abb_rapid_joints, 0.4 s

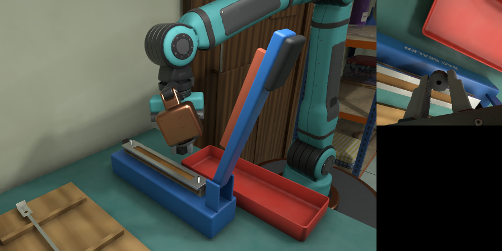R joints 2 2 105 7 75 -52, 659 4 113, -2 11 -99, -75 66 9, 24. Camera 990 464 442, -54 -72 -43, -80 61 0
MoveAbsJ [2.0,1.6,105.2,6.7,74.6,-52.2], vmax, fine, tool0;
g_MoveTo 24.4;

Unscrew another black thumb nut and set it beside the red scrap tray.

MoveAbsJ [9.6,-0.4,113.0,1.6,67.7,-89.4], vmax, fine, tool0;
g_MoveTo 18.4;
